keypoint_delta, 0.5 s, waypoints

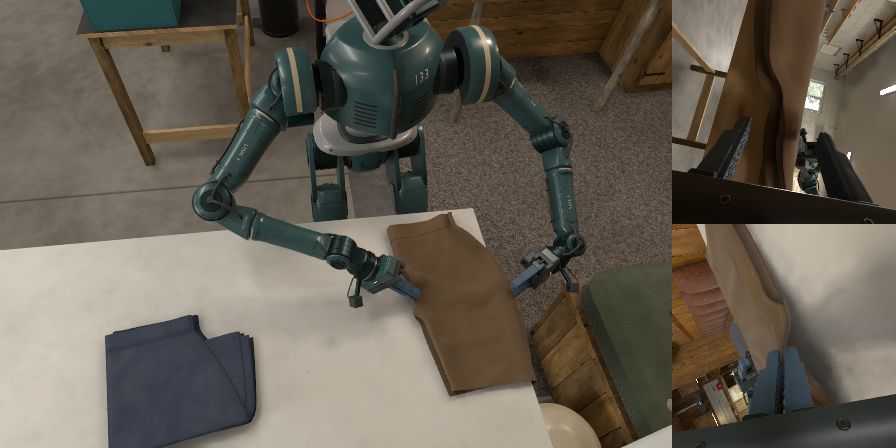R 184 1054 547, 82 52 -22, -50 85 15, 4. L 436 1094 579, -81 3 -59, -3 -100 -2, 62. Base. Camera 1086, 0 82 58, 100 0 0

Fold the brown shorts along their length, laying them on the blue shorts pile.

R500500500497503501502496500 L500500500 B500500500
